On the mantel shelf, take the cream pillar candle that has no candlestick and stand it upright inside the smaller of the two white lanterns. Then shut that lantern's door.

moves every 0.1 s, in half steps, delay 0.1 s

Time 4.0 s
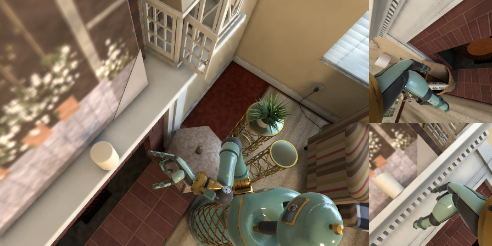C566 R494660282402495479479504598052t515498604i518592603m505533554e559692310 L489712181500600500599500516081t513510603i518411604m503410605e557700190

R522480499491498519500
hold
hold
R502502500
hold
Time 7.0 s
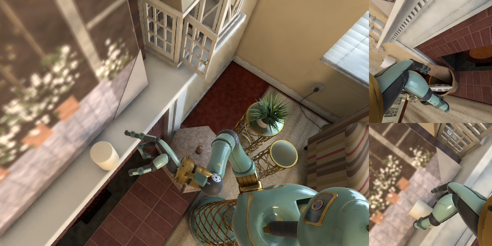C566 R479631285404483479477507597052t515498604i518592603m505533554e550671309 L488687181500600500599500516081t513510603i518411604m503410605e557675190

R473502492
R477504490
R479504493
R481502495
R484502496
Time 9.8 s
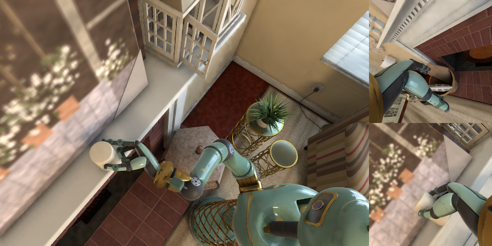C566 R469631283404483479477507597022t516521606i521578607m505533554e545672301 L488687181500600500599500516081t513510603i518411604m503410605e557674190

Rt498514498
hold
R504502501
R504488501
R510476503
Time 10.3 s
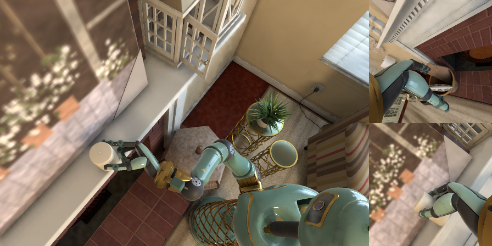C566 R469630283404483479477507597022t514521607i520576608m505533554e545672301 L489687181500600500599500516081t513510603i518411604m503410605e557674190

R530476515
R554480529500500502500
R574484544499498504500
R587490554
R591492556500500502500
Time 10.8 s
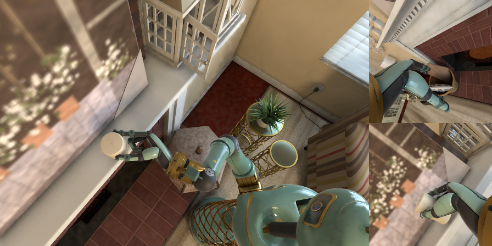C566 R478624288404482478477507597021t511521607i521576608m505533554e551670307 L488687180501600500599499516081t513510603i518411604m503410605e557674190

R587492554500500502500e525512546
R583492551e514518541
R582492549500500502500e517516537
R585490550e519514531
R589490552500500502500e520512525
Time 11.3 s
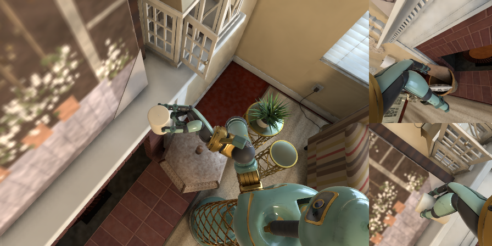C566 R499622303405480478476507597021t511521607i521576608m505533554e560674322 L489687181500600500599500516081t513510603i518411604m503410605e557675190

R589490552e523508522
R587490554498502502500e520506517
R584492559498504502500e518504513
R577494564500508502500e517504511
R568496571500512500500e515504508
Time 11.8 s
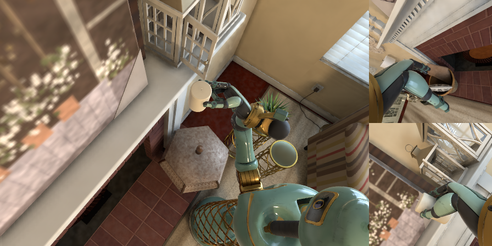C566 R525618320405478479477507597021t511521607i521576608m505533554e566677330 L489687181500600500599500516081t513510603i518411604m503410605e557674190

R561498574500516500500e511502506
R557500578500518500500e506502503
R551504579500520500500e504502501
R530510580500522498500e501508506
R502516577500522498500e496516514
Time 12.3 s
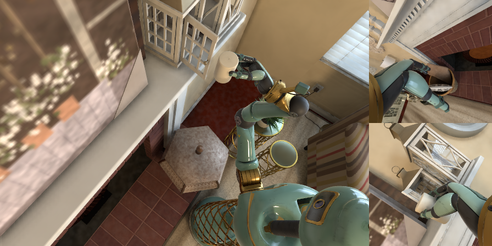C566 R540618340403478490488507599021t511521607i521576608m505533554e569679332 L489687181500600500599500516081t513510603i518411604m503410605e557675190

R472522564501520496500
R452524551501516496500
R450522537501512496500
R460520526501510496500
R478514515
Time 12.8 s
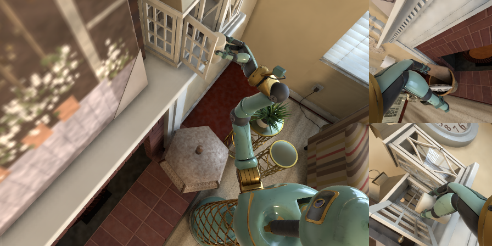C566 R533623360402482508507507600021t511521607i521576608m505533554e567686337 L488687181500600500599500516081t513510603i518411604m503410605e557675190

R491508507500504500500
hold
hold
hold
hold
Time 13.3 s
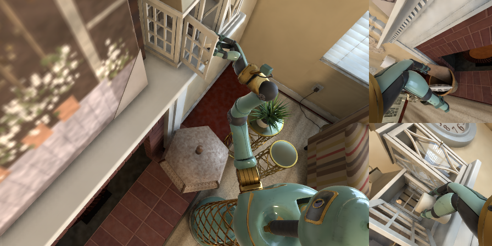C566 R529625363402483511510507599021t511521607i521576608m505533554e566688338 L489687181500600500599500516081t513510603i518411604m503410605e557675190

hold
hold
R503500494
R503500494
R503500494
